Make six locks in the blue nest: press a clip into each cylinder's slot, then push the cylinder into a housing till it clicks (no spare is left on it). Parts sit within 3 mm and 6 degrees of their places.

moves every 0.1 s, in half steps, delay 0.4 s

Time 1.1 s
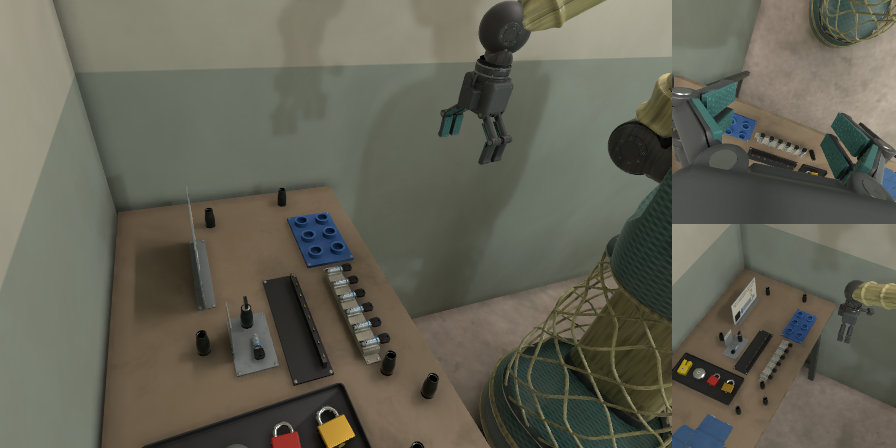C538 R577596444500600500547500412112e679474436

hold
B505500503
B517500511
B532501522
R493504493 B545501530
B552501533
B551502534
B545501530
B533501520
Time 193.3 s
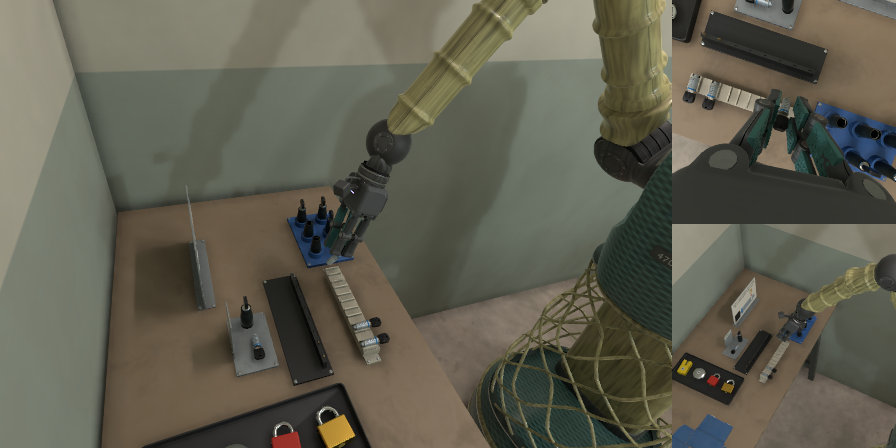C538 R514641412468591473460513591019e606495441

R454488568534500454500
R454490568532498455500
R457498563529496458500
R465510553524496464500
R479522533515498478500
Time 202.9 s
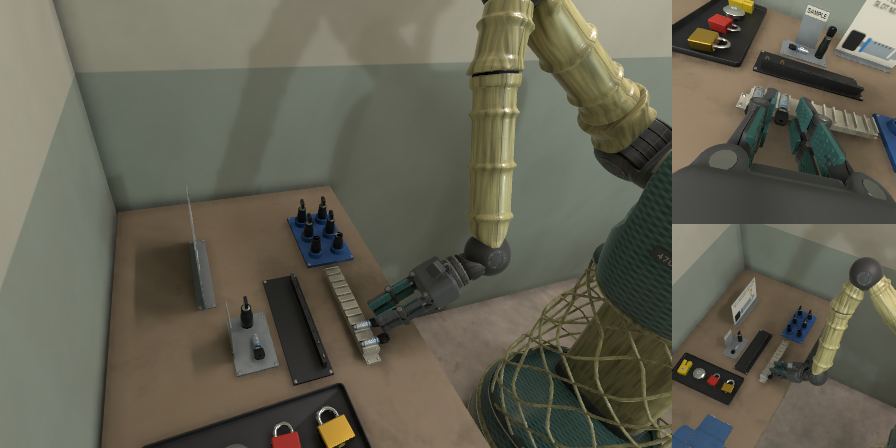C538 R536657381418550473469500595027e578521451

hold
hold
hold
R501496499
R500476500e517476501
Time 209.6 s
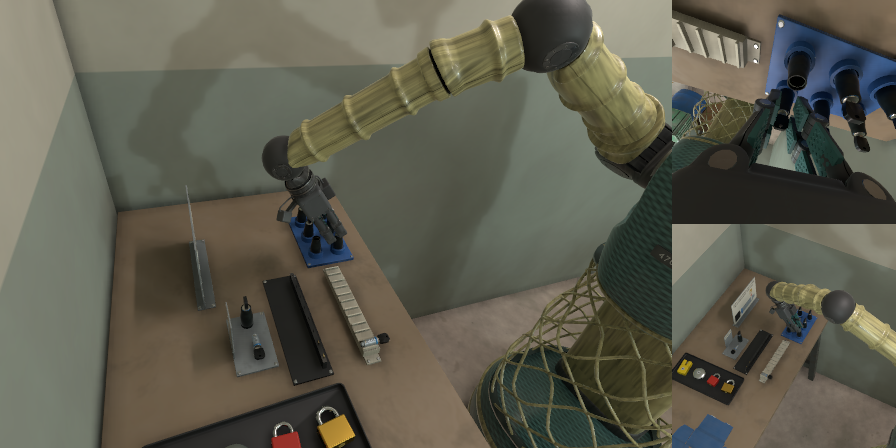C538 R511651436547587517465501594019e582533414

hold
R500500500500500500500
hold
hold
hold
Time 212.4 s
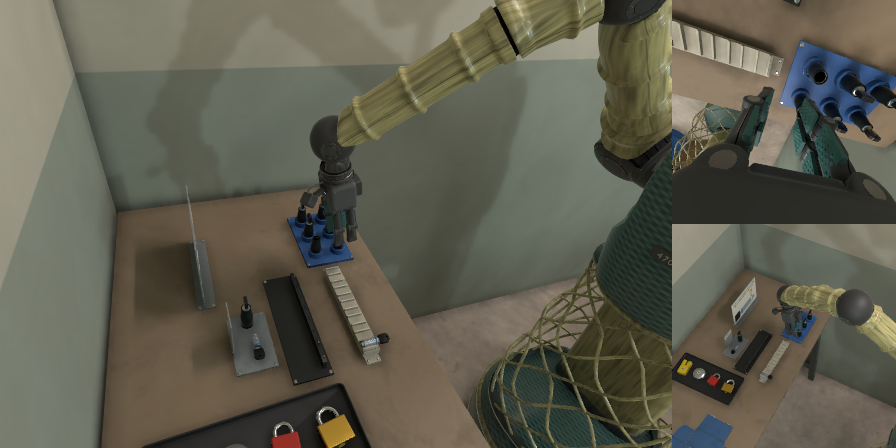C538 R515644428515598509463497593037e601513410

R501486499
R500484503
R501482501
R501476499
R501474499
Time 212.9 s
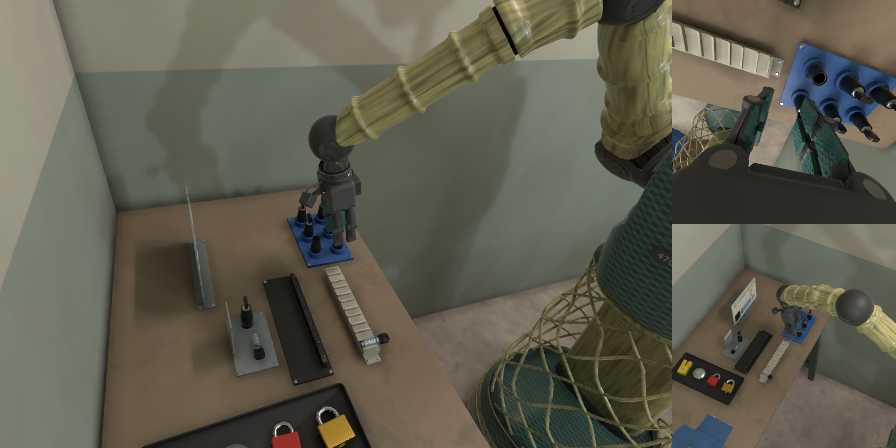C538 R515644429516598508463498593037e600513410

R500476500
R500480500
R501486499
hold
hold
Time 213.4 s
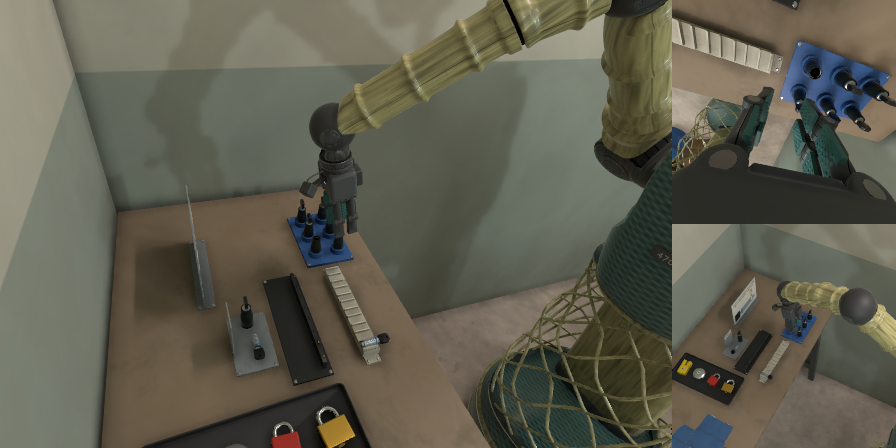C538 R515638429516598508464498593037e602511411

hold
hold
R508504485497500508490
R519510467493500519500
R530514446488500532500
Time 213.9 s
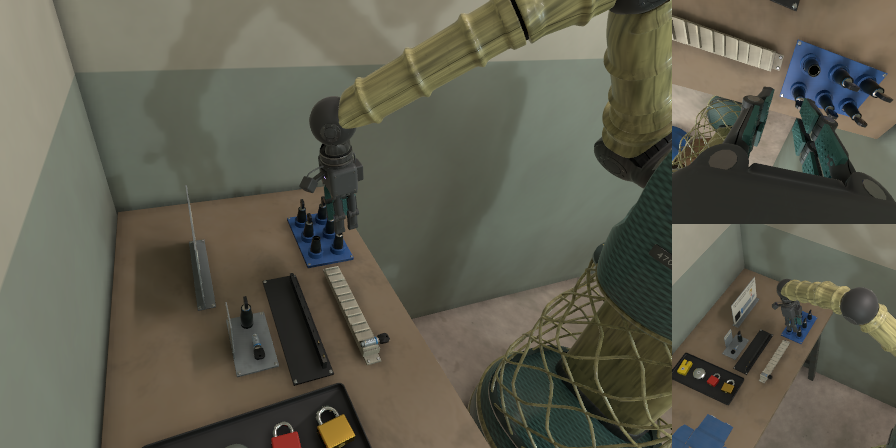C538 R515636429516598508464498593037e604509411

R536518430484500542500
R541522423481500547500
R544522423481500547500e541444554
R540518428481500544500e517452576
R537518434482500540500
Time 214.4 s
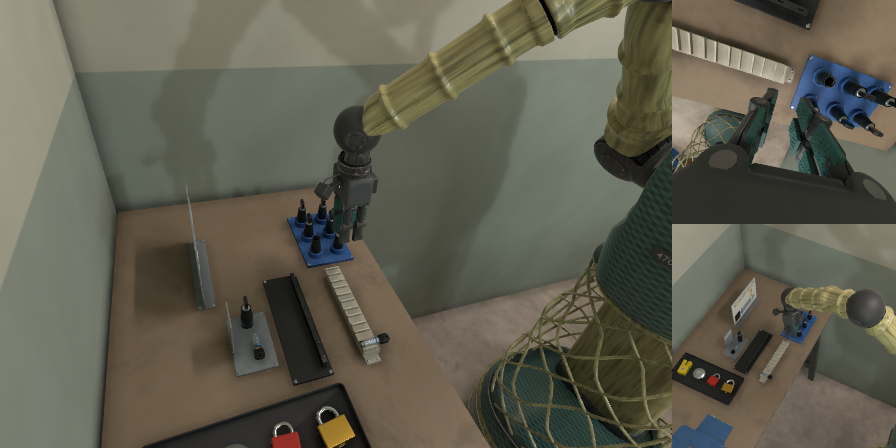C538 R519639420498600502464498593027e610505409

R537520437485500537500
R534518437484500539500e431502632
R533516435482498540500
R535516428482498540500
R538516425481498542500e413560532
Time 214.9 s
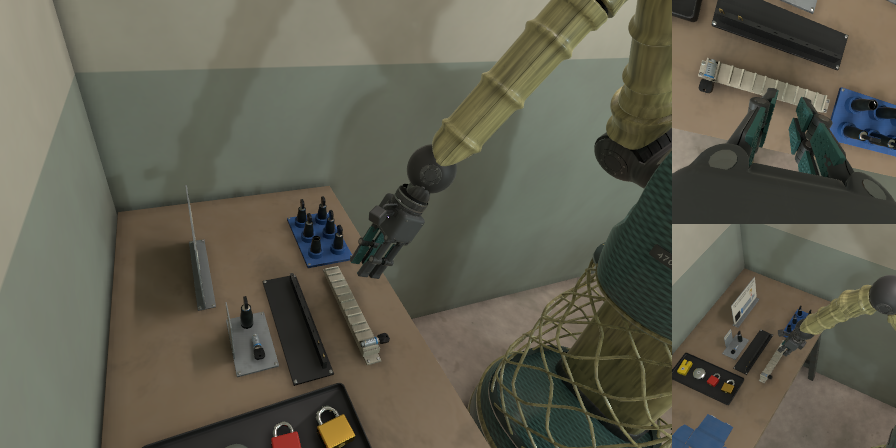C538 R530644400459590486465498594027e619492422

R538516428482498540500e413574511
R534516437483498537500e409586510
R522518459486500526500e426576499
R511520476492500515500e454552488
R506514486e478528488
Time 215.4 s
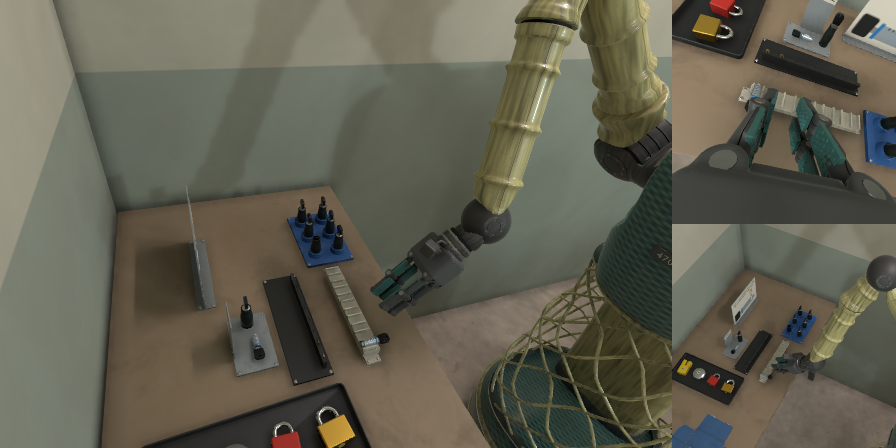C538 R539649382429566474465499594027e599500444

Re493512495
R500500500499500501500
hold
hold
R489514491e475524514
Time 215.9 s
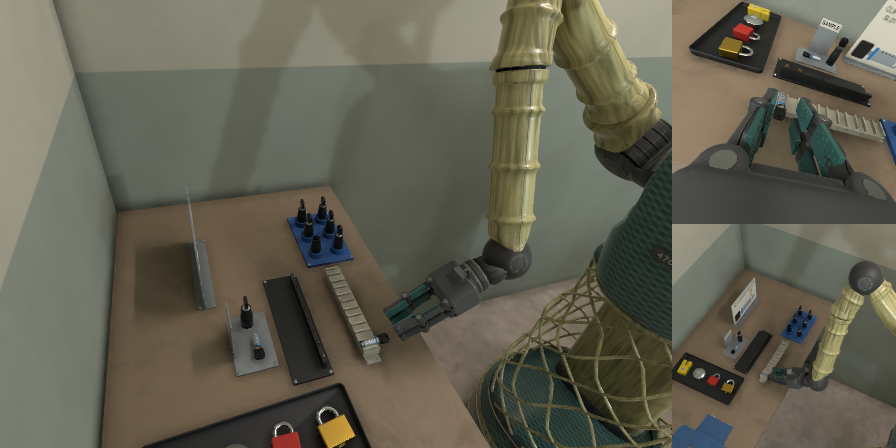C538 R544653374419551470465499594027e584515442

R475526485e456548526
R470528487
R475520490
R489506491499500501500
R497502497
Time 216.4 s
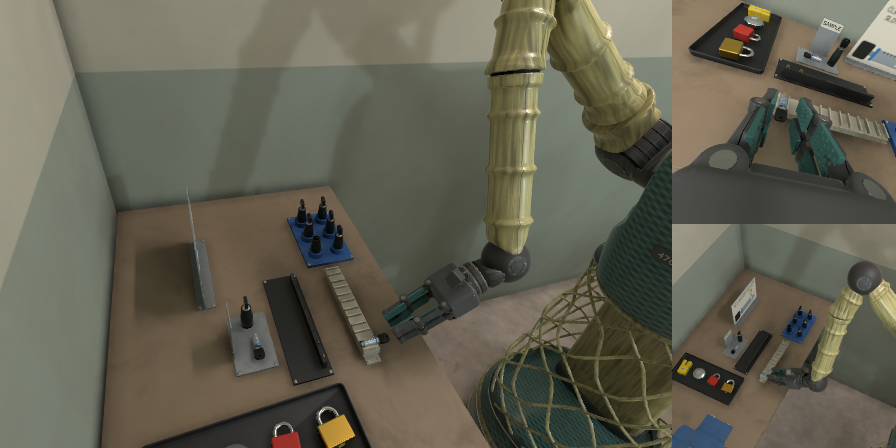C538 R542655372419550470465500594027e582517443

hold
hold
R501498499500500500473
hold
hold
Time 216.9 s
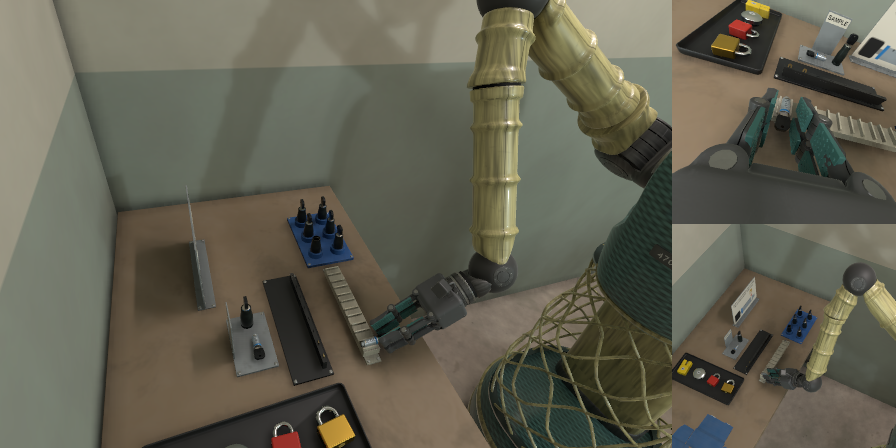C538 R538659371419550470466500594027e577524445

hold
R500496500
R501478501
R497454506500498494500
R485440522501492480500e538434581
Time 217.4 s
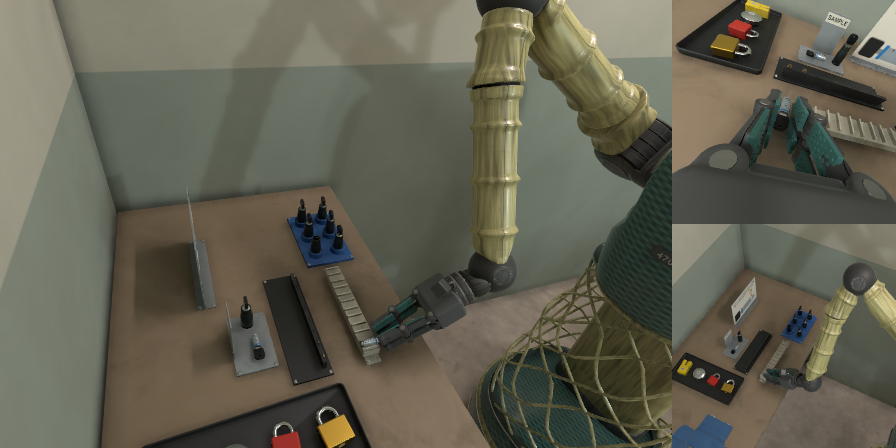C538 R538658371419550470466500594019e577524445

R472436541502484466500e550426622
R465456553498478456500e539450645
R463478555494476452500e524482643
R465490553494478452500e523486597
R468492548494484457500e534468523
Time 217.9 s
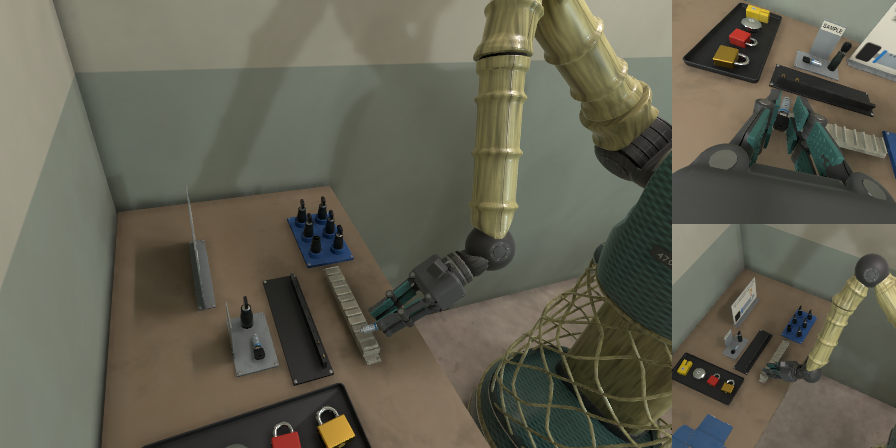C538 R535649374425557467462503592019e582516454

R471488540495488462500e545448446
R473488538498490464500e550444388
R468488539502494466500e545454359
R468490542505496466500e531478367
R469492544507498466500
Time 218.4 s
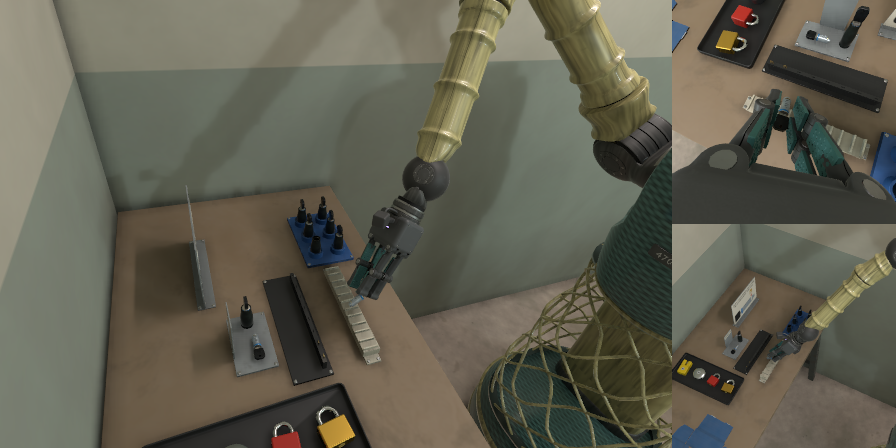C538 R526643388462579453451526583019e591507481

R463492555515500463500
R454488566526502457500
R451488571538500455500
R451488574547498457500
R451490577554496462500
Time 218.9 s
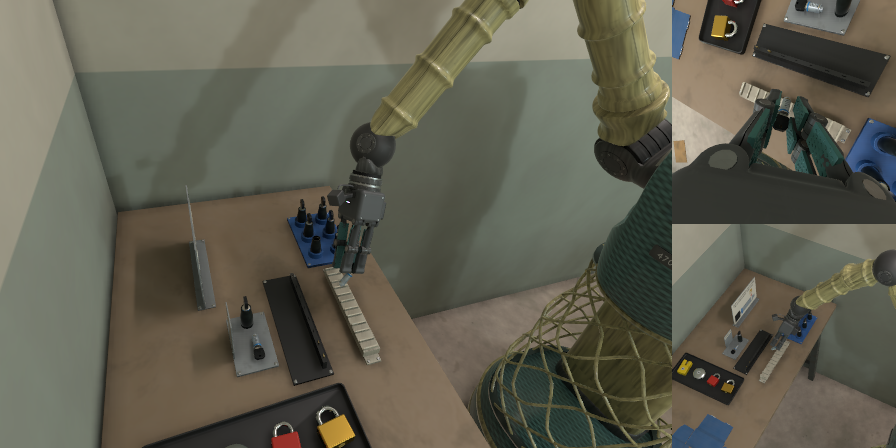C538 R518640400491588453458539582019e599498452

R451490574557492465500
R457496566551490467500
R465504556541490471500
R475520538525492480500
R489530518510496491500
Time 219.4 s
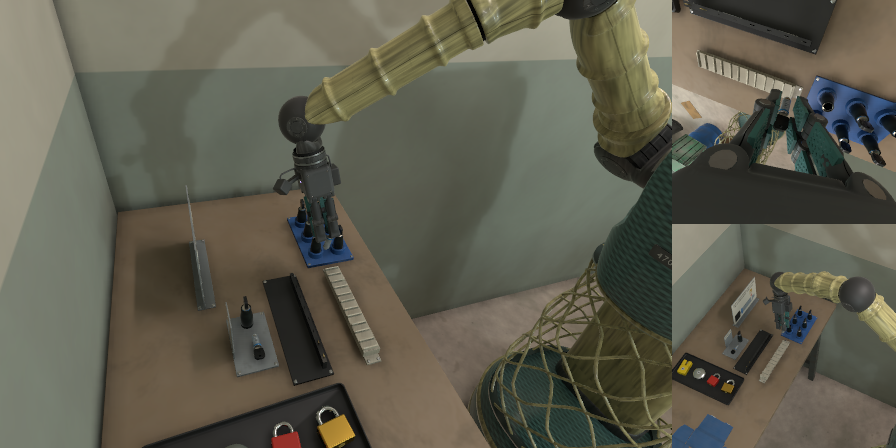C538 R506636419525596485469522593019e592514422

R500524506
hold
hold
hold
hold
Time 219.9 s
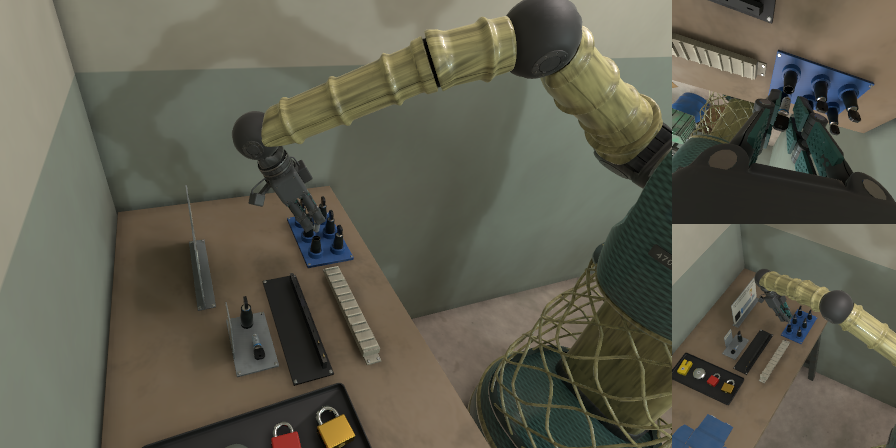C538 R498639431545588516465501594019e580535415

hold
R500502500499500499500
R501506501494500497500
R503510503490500495500
R501510504489500494500
R501508501492500497500
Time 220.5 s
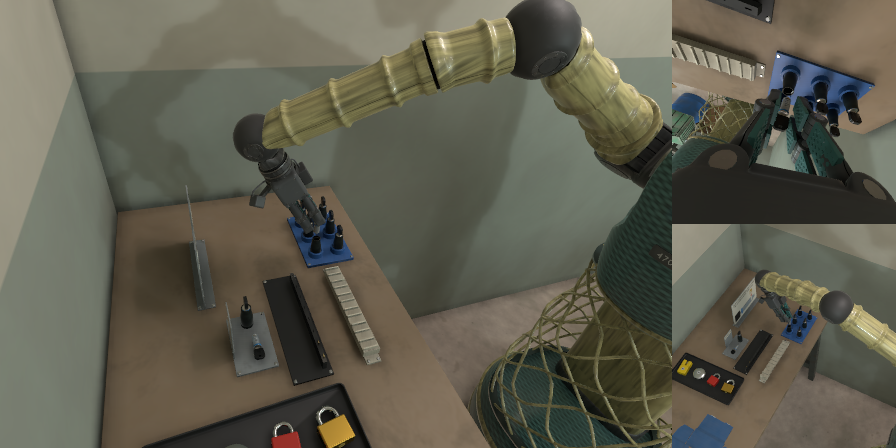C538 R498639431545588516465501594019e580535415

R500510500
R501510499
R501510499
R501510499
R500508500
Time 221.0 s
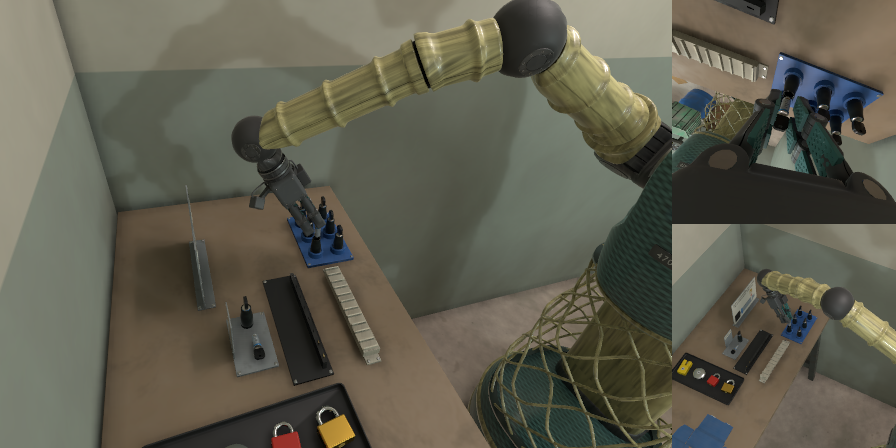C538 R498642432548587510465509593019e577536419

R500506500
R501506499
R501508499
R499510499
R499508499
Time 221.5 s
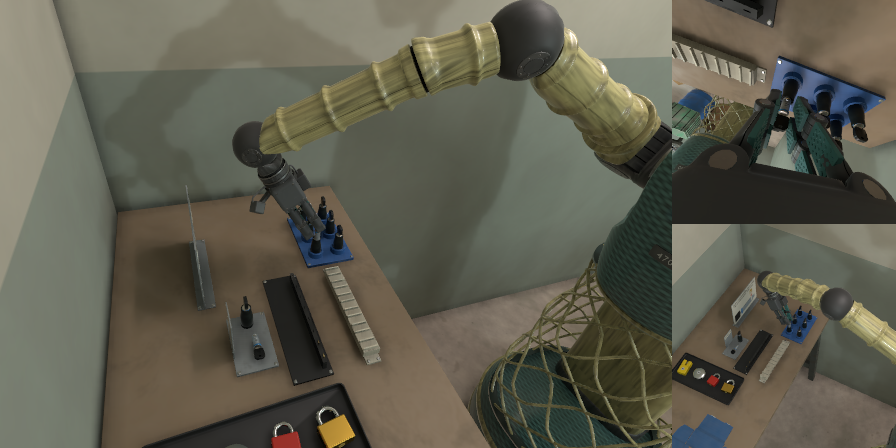C538 R498645432548587510465509593019e577537419

hold
hold
R500498500
hold
R500502500
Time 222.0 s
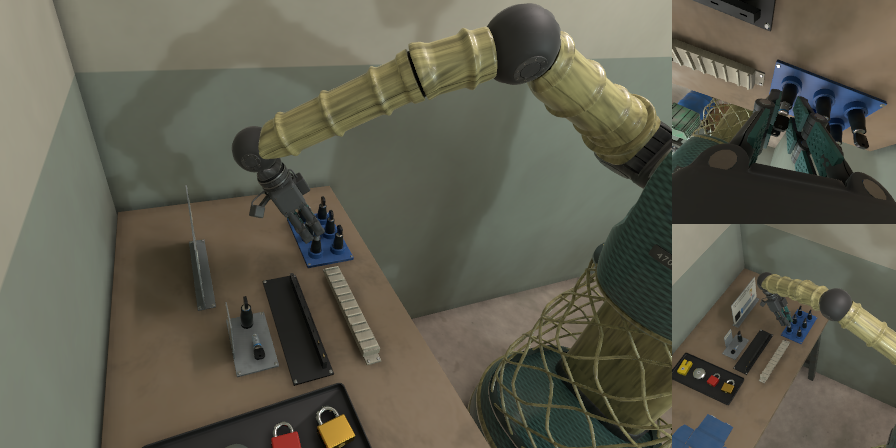C538 R498647432548587510465509593019e576539419

R500504500
R501508499
R501510499
R500510500
R500510500
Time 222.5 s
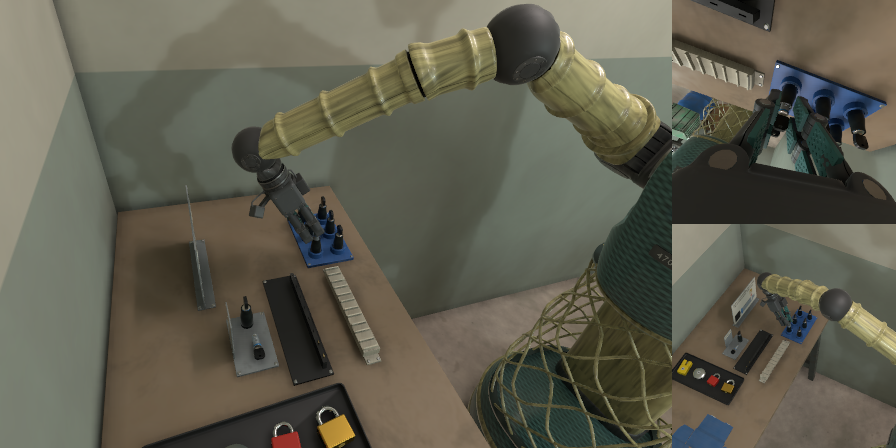C538 R498648432548587510465509593019e576539419

R500510500
R501510499
R500510500
R500516500
R500520500
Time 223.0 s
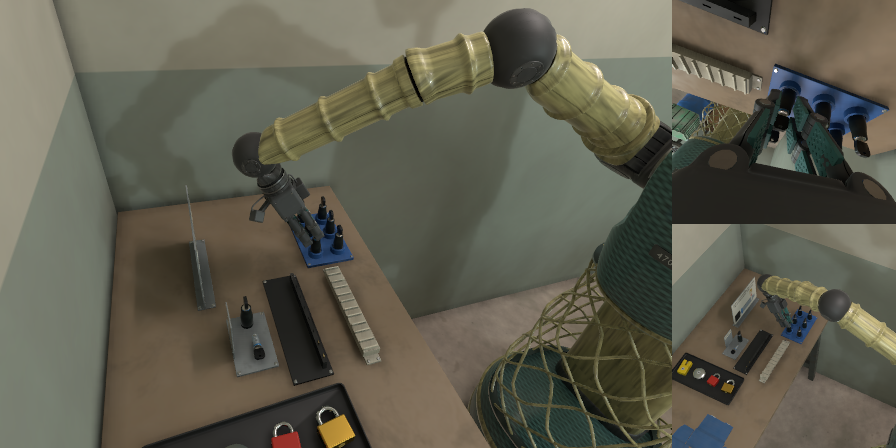C538 R498651432548587510465509593019e575541419

R500522500
R501524501
hold
R497504500500500500500
hold
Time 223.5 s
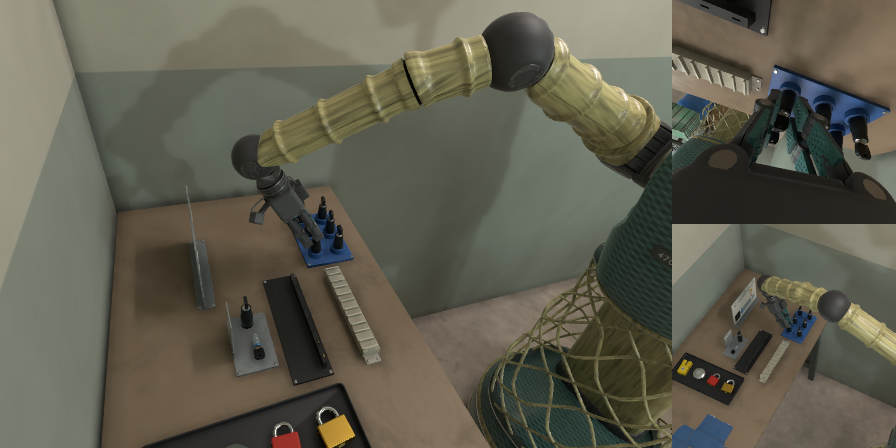C538 R498651432549587510465509593019e574542419

R500502500500500503500
hold
hold
hold
R500500500
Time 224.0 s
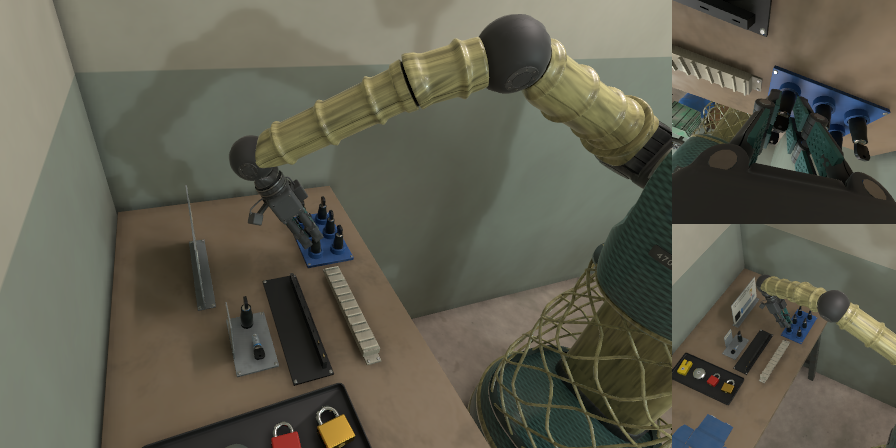C538 R497651432550586510465509593019e574543419

hold
hold
hold
hold
R500500500500500500510
R500500500500500500508
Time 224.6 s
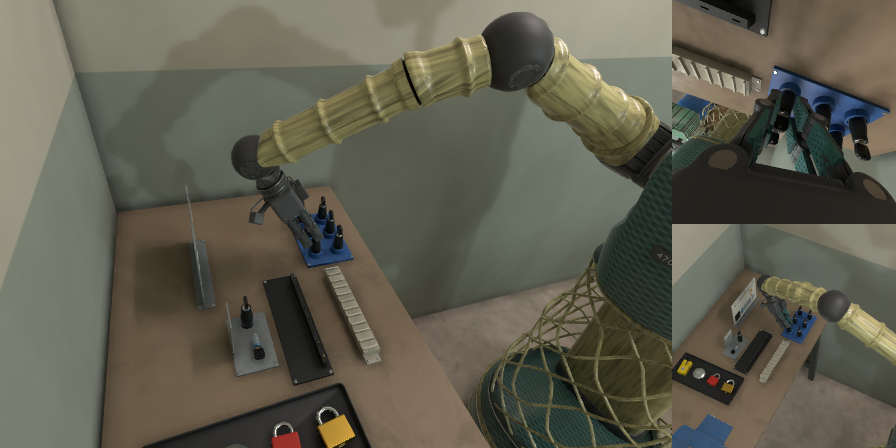C538 R498651432549587510465509593019e574542419

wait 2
R501492499
R503476500501500501500
R503456500
R503442500
R500442500
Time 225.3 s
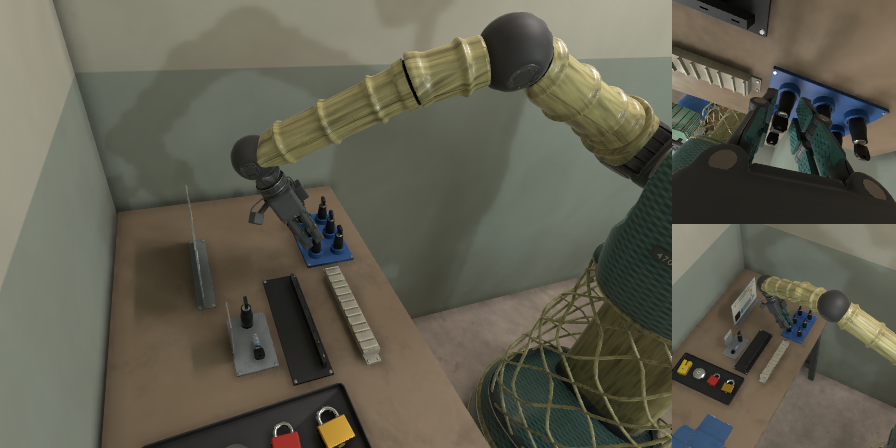C538 R497651432549587510465509593027e574542419

R500456500
R500474500
R500490500
hold
hold
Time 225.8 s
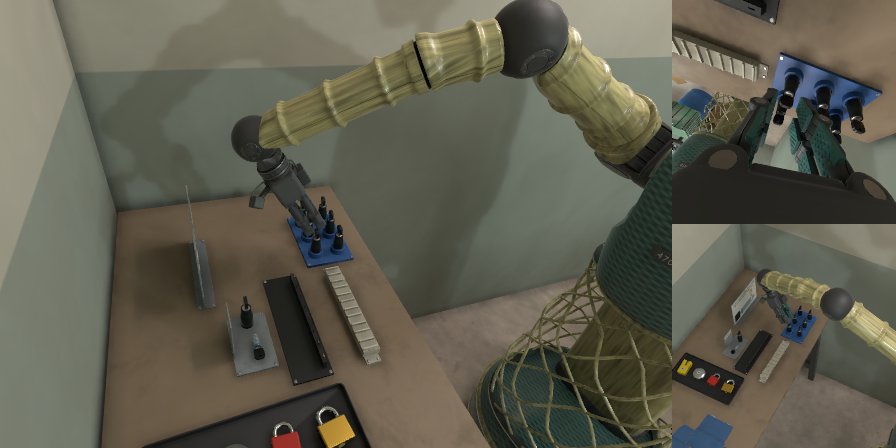C538 R498641432548587510465508593027e578536419

hold
R516484485498500504540
R534468469498500510540
R555446450498502515540
R565436438496502520540
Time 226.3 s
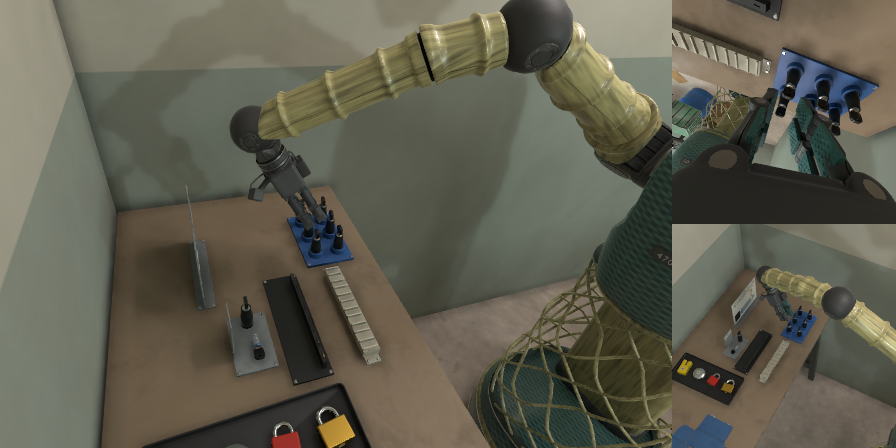C538 R498637432548587510465508593027e579534419

R564436440496500520540
R558446448498500515540
R542460460497502511527
R525474474498500507500
R512488489
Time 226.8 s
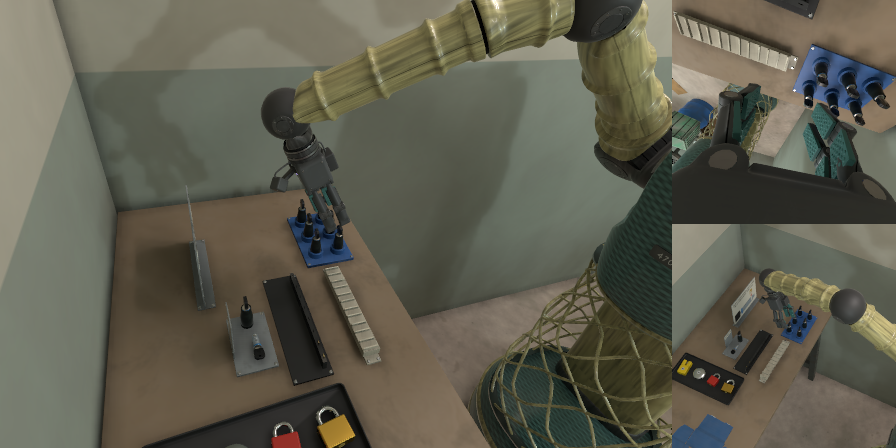C538 R508627422539592508465507593069e593520411

hold
hold
hold
R501498499
hold
